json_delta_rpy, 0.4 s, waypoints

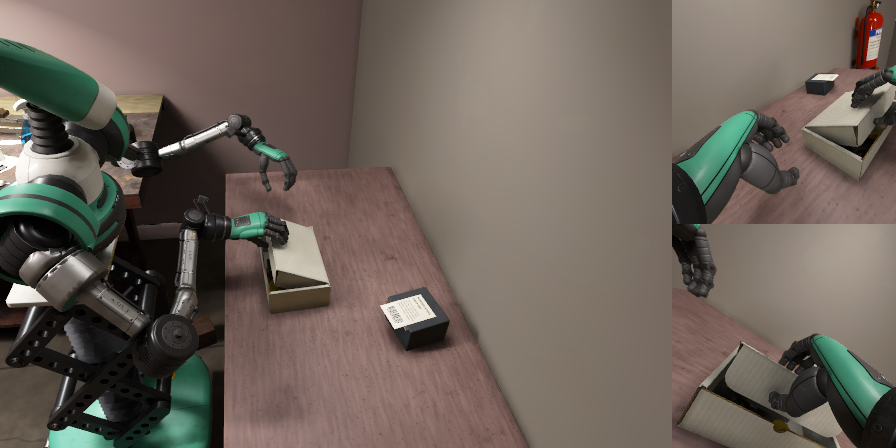R 468 21 983, 57 11 -81, 82 3 58, 40, tips 15 19 124, 21 74 125, 4 75 125, -13 74 122, -27 72 109. L 497 224 1011, 5 -49 -87, -89 37 -27, 40, tips 15 -19 124, 21 -74 126, 4 -74 126, -12 -75 121, -28 -77 109. Base. Camera 404 -933 1805, 18 76 -63, 98 -19 6

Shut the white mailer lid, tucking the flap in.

{"right": {"position": {"x": -4.2, "y": 0.6, "z": -15.8}, "rotation": {"roll": 0.5, "pitch": -7.9, "yaw": 0.0}, "grip": 0.27, "thumb": {"thumb_x": 0.9, "thumb_y": 7.2, "thumb_z": -0.8}, "index": {"index_x": 0.0, "index_y": -1.7, "index_z": -0.3}, "middle": {"middle_x": 0.0, "middle_y": -2.0, "middle_z": 0.0}, "ring": {"ring_x": 0.1, "ring_y": -1.1, "ring_z": -0.2}, "little": {"little_x": 0.1, "little_y": -0.3, "little_z": 0.0}}, "left": {"position": {"x": 0.5, "y": 0.2, "z": -0.5}, "thumb": {"thumb_x": 0.2, "thumb_y": -0.3, "thumb_z": 0.0}, "index": {"index_x": 0.4, "index_y": 0.3, "index_z": 0.0}, "middle": {"middle_x": 0.0, "middle_y": 0.1, "middle_z": 0.0}, "ring": {"ring_x": -0.3, "ring_y": -0.1, "ring_z": -0.1}, "little": {"little_x": 0.0, "little_y": -0.2, "little_z": 0.0}}, "base": {"forward": -0.1, "left": 0.0, "turn_left": 0.0}}
